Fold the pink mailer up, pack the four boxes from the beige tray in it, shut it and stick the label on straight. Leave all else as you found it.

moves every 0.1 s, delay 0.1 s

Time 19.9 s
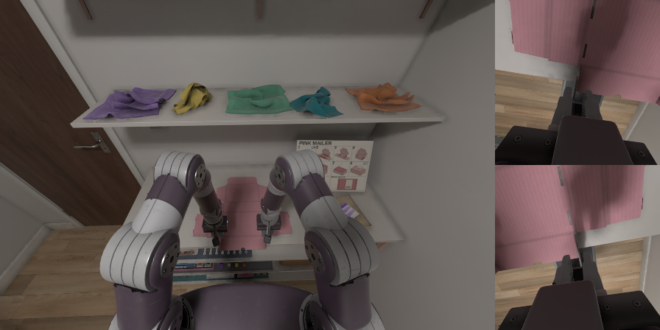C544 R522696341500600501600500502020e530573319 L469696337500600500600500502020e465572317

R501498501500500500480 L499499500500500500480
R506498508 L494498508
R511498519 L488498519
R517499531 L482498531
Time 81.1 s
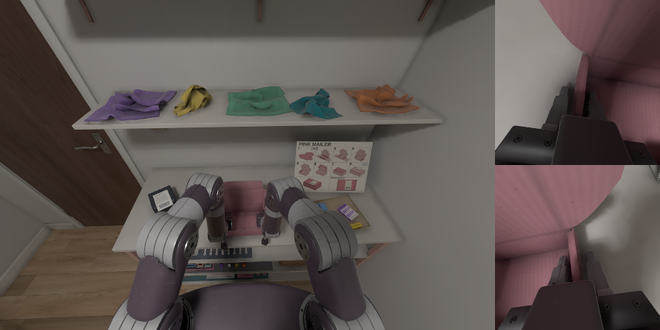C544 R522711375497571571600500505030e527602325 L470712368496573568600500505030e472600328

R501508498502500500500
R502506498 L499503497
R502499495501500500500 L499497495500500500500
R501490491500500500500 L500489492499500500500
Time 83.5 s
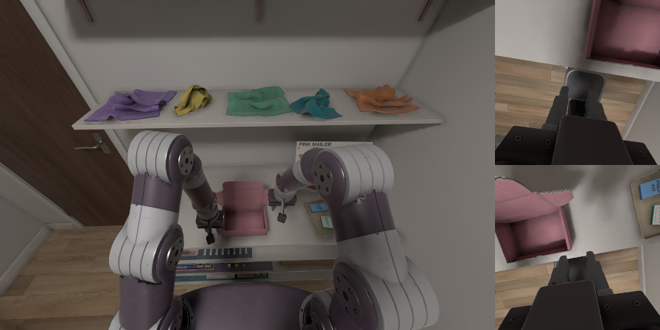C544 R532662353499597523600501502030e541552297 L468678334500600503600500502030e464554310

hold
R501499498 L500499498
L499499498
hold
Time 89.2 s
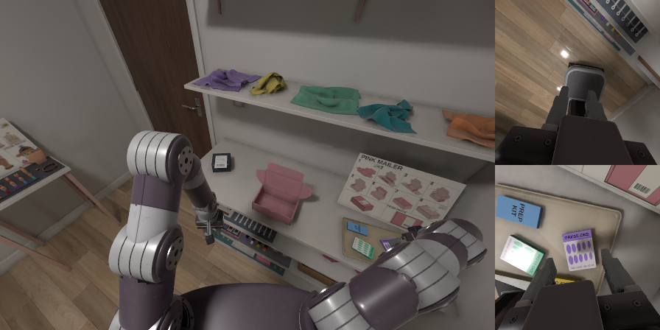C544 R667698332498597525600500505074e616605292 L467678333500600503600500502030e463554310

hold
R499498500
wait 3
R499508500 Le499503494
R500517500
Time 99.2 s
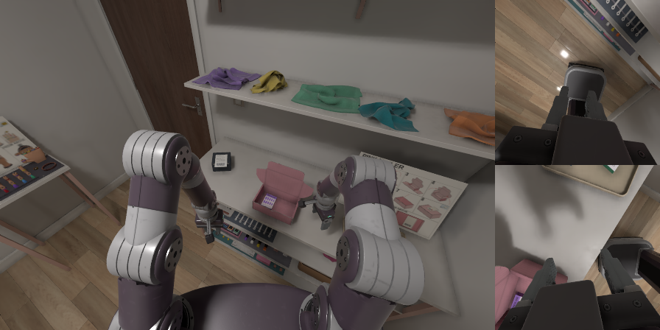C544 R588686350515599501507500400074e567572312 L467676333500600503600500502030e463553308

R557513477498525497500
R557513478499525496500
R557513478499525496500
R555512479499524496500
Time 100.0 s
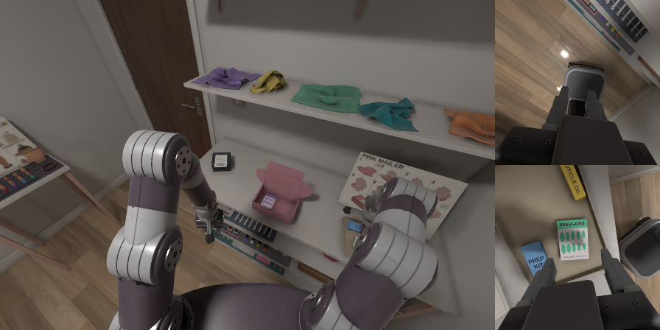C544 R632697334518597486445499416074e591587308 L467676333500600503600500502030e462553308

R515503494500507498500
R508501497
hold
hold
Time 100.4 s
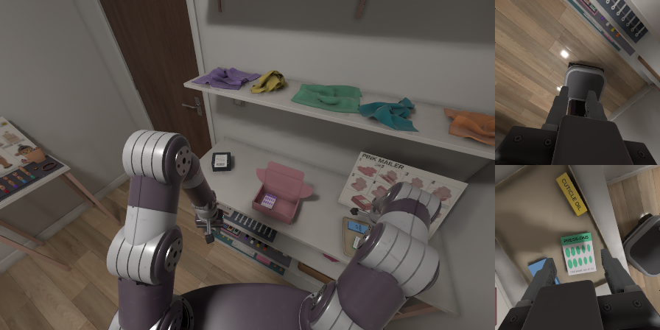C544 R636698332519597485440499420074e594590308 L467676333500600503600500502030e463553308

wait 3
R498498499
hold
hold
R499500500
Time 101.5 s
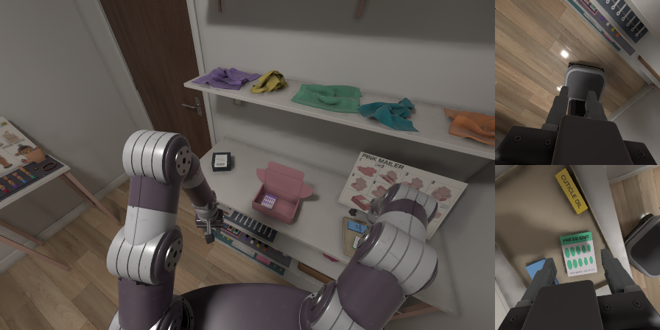C544 R636701333519597485440499420074e594592309 L467676333500600503600500502030e463553308

R498517500
R498513500
R499510499
R500506499
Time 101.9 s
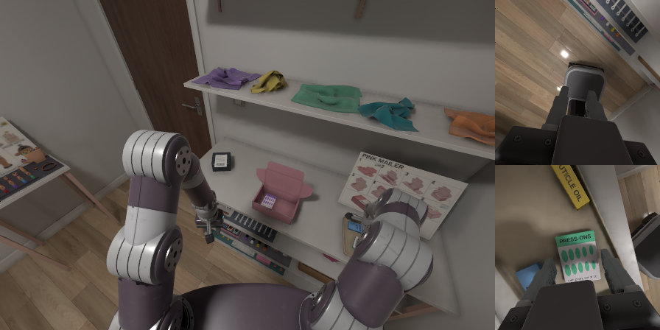C544 R635710333520597486440500420074e595600310 L467676333500600503600500502030e463553308

R499503500
R499500500
hold
hold
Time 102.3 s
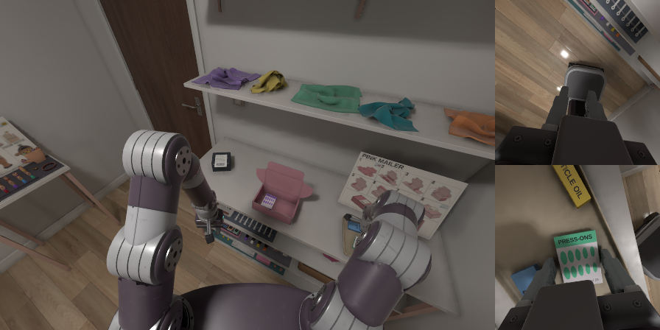C544 R635712334520597486440501420074e595601310 L467676333500600503600500502030e463553308

R499498499500500500483
hold
hold
hold
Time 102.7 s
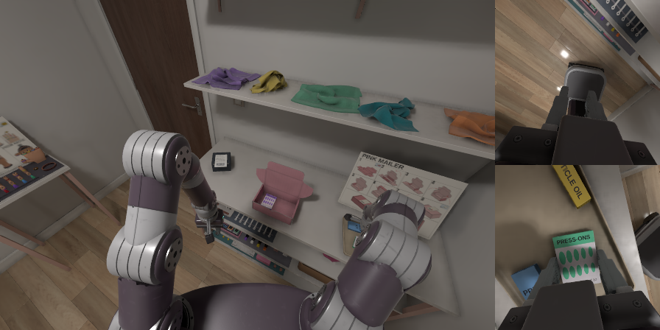C544 R635712334520597486440500420061e595601310 L467676333500600503600500502030e463553308

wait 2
R499489499
R499478499
R495468501500499500500
R488463505500495501500
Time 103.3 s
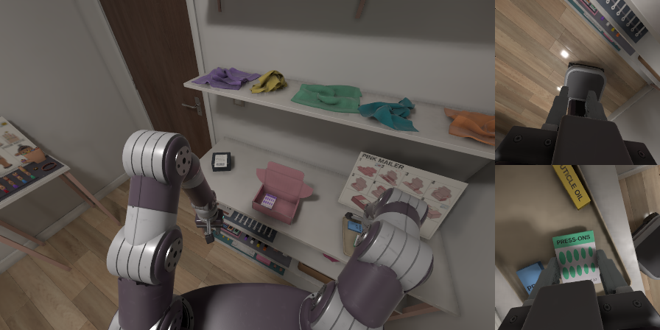C544 R635706333520597486440501420061e593593309 L467676333500600503600500502030e463553308

R471469516500487503500
R455479526500479504500
R448484531500475504500
R446484531500474504500
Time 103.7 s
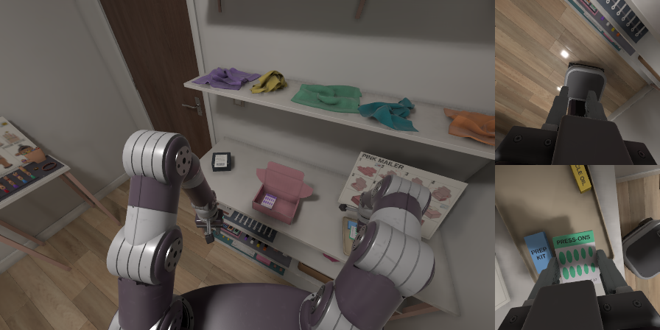C544 R621694342520598491461500408061e583583312 L467676333500600503600500502030e463553308

R446485531500474504500
R446485531501474504500
R446486531501474503500
R446488531501474502500
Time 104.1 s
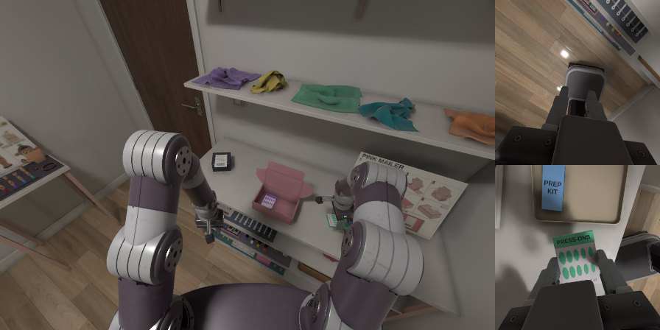C544 R600688354518598498494499400061e572578315 L467676333500600503600500502030e463553308

R445492532501474502500
R444496533502474502500
R445500532502474501500
R445503533502474500500
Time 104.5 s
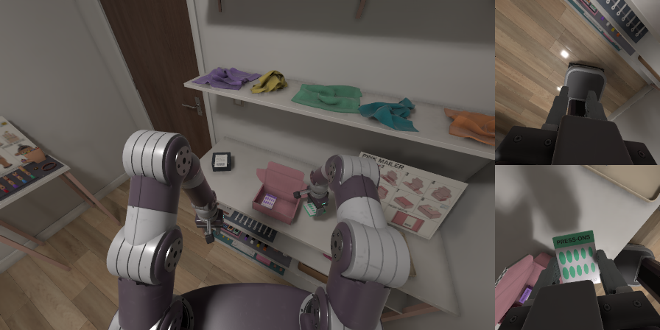C544 R577685368516599505533500405061e559577319 L467676333500600503600500502030e463553308

R445505532502474499500
R445505532502473499500
R445505532503473498500
R446507532503475498500
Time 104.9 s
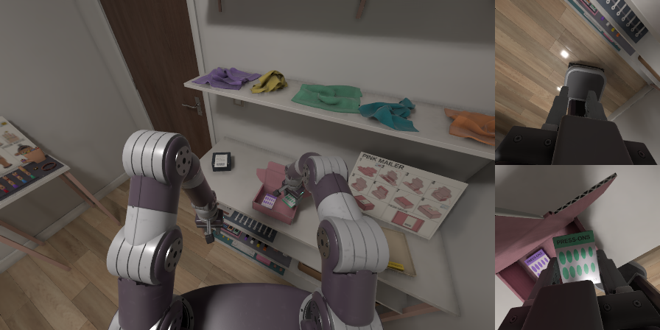C544 R550687384514598514570500429061e543584326 L467676333500600503600500502030e463553308

R453516528503478498500
R463526521502482498500
R479532512502490499500
R493534504
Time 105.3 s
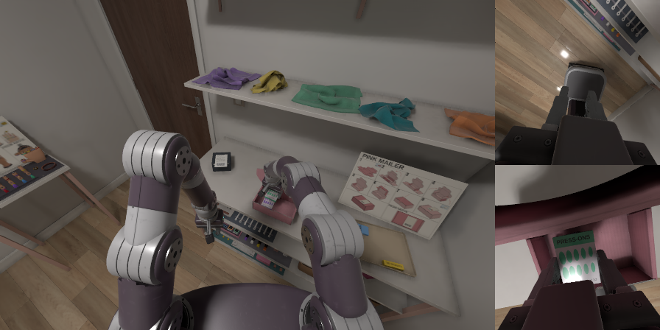C544 R533694395513597520587499451061e536594330 L467676333500600503600500502030e463553308

R499529499501499501500
R500521498
R501514499
R501509499
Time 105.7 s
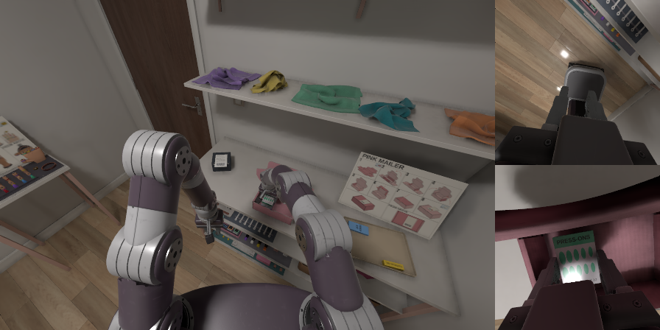C544 R531707396512597521589500453061e534605332 L467676333500600503600500502030e463553308

R500504499
hold
hold
hold
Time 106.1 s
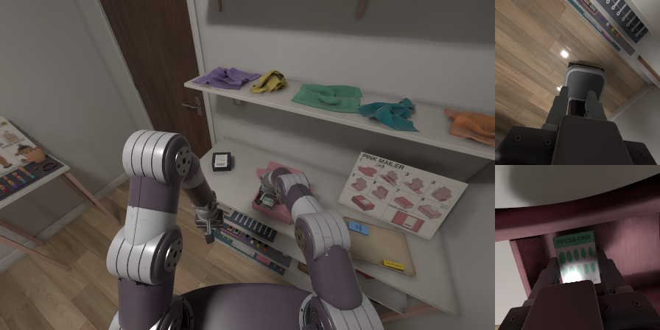C544 R531709396512597522588500453061e535606332 L467676333500600503600500502030e463553308

R500500499500500500513
hold
hold
hold
hold
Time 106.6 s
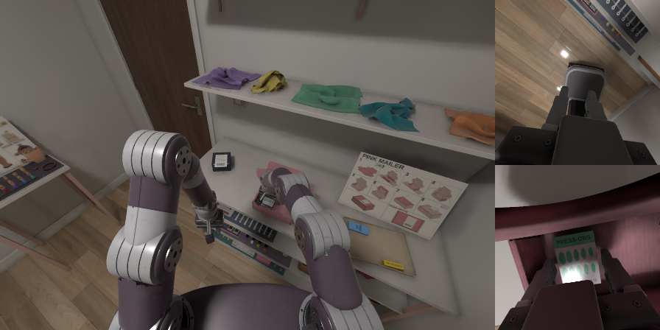C544 R531709396512597522588500453074e535606332 L467676333500600503600500502030e463553308

hold
R500494499
R500486499
R500476499
R500466499
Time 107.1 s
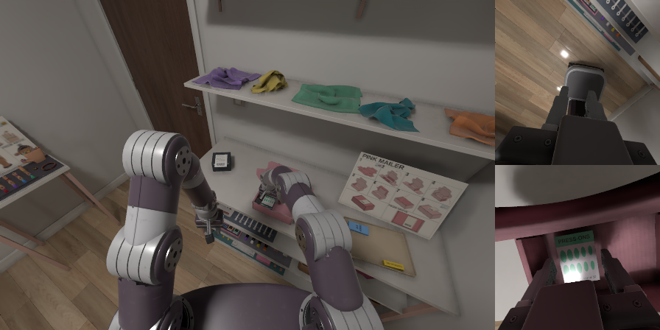C544 R531703396512597522589500453074e535602331 L467676333500600503600500502030e463553307

R507462494499503500500
R519463486499508501500
R532471479499514502500
R543484472498518502500
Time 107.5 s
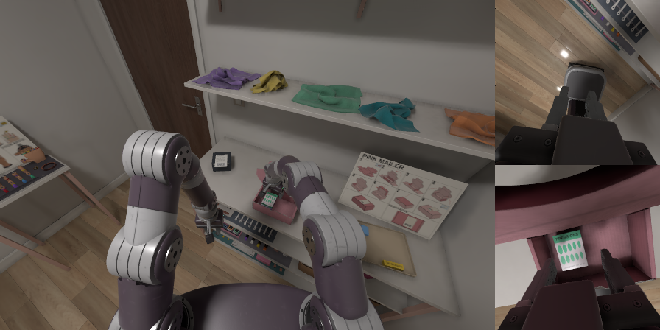C544 R537690392512597521585501447074e537590328 L468676333500600503600500502030e463553308

R550492468497521502500
R551494466497522501500
R551494466498522501500
R551494467498521501500
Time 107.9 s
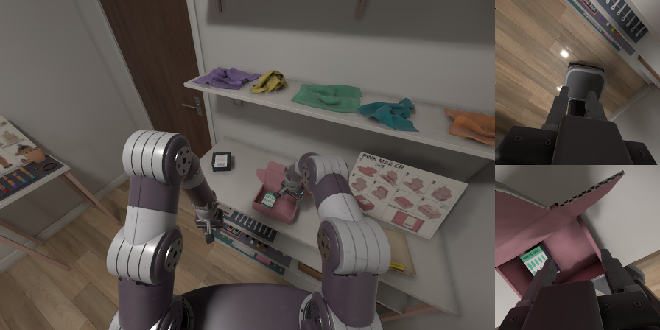C544 R558686379514598514564502423074e548580323 L467676333500600503600500502030e463553308

R551495468498522500500
R552498470498522499500
R555501476499522499500
R556506481499522499500
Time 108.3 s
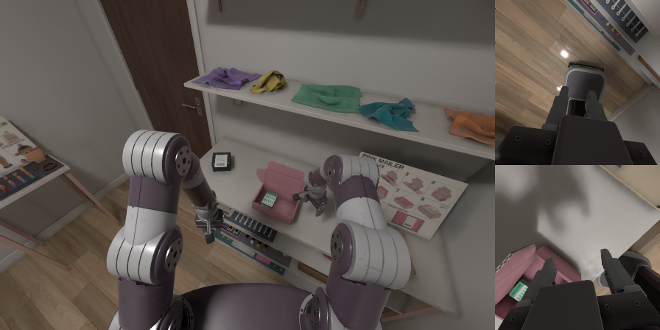C544 R584685366517598507532501405074e563576317 L467676333500600503600500502030e463553308

R557510485499522499500
R557512488499522498500
R557513490499522497500
R557513491499522497500
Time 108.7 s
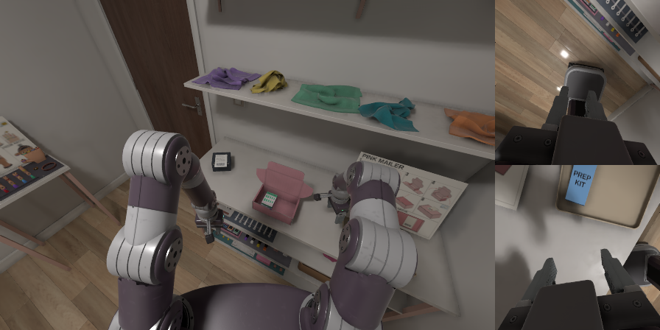C544 R609690360519598499500499400074e577584318 L467676333500600503600500502030e463553308

R556512491500521497500
R552512491500519496500
R545510492500516496500
R535508493501513497500
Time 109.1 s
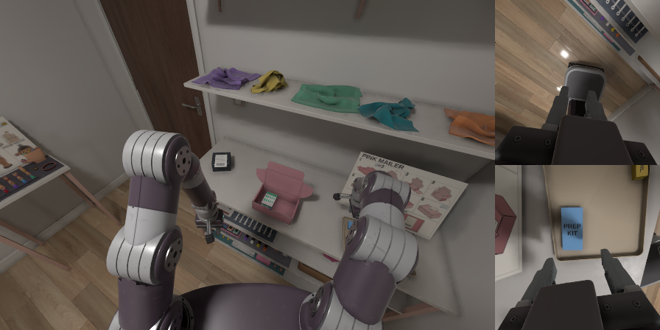C544 R631696357521598492471499404074e589595318 L467676333500600503600500502030e463553308

R526505495501510497500
R519503497500507497500
R511502498500504498500
R504501498
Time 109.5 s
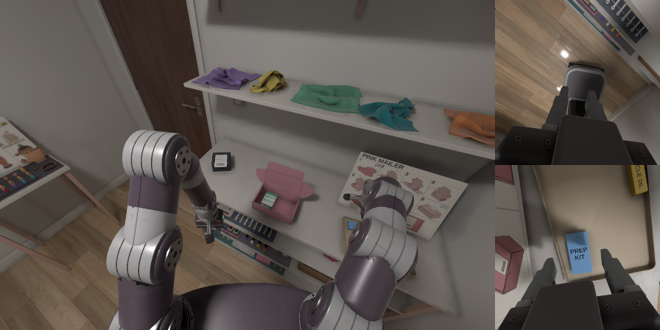C544 R640698356522597490461500408074e593601317 L467676333500600503600500502030e463553308

hold
hold
hold
R497506500500501500483
R496514500
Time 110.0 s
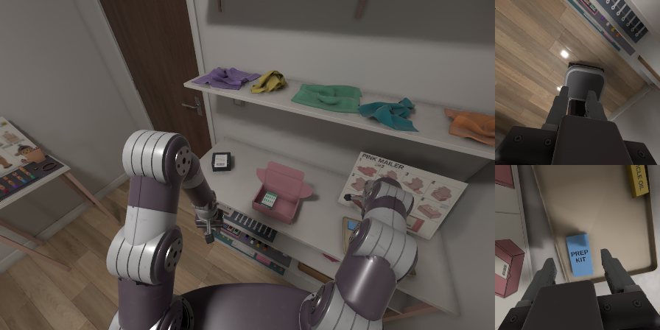C544 R641698356523597490460500408074e593602318 L467676333500600503600500502030e463553308

R496519501
R496520500
R497517500
R498513499
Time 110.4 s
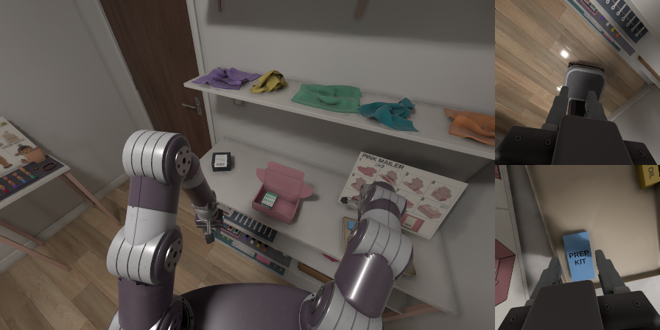C544 R639707356522597490459500409057e593609319 L467676333500600503600500502030e463553308

R498510499
R499507499
R499503500
hold
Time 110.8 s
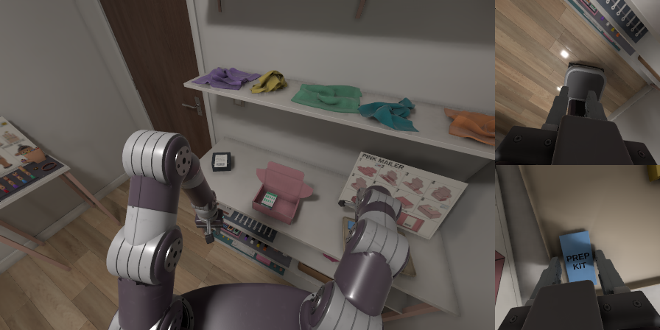C544 R639712357522597490460500409056e594612319 L467676333500600503600500502030e463553308

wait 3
R500498499
hold
R499498499
R499498499
hold
